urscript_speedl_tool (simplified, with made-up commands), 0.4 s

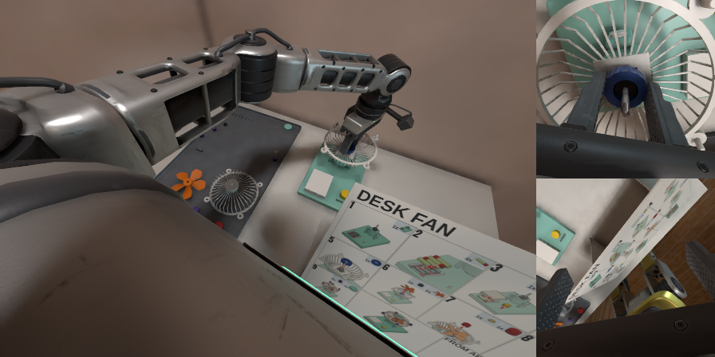R 380 55 28, 0 100 0, 38 0 -92, 110. L 246 402 377, 0 100 0, -79 0 -61, 38. Base. Head 32 57. Camera 511, 0 84 54, 100 0 0

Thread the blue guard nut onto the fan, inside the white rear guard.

right: speedl(in_tool([0.000, 0.000, 0.000, 0.00, 0.00, 0.00]), a=5)
right: rq_move(0)
left: speedl(in_tool([-0.002, -0.001, -0.001, 0.01, 0.01, 2.11]), a=5)
left: rq_move(255)
set_base([0.000, 0.000, 0.000])
set_head([0.00, 0.00])
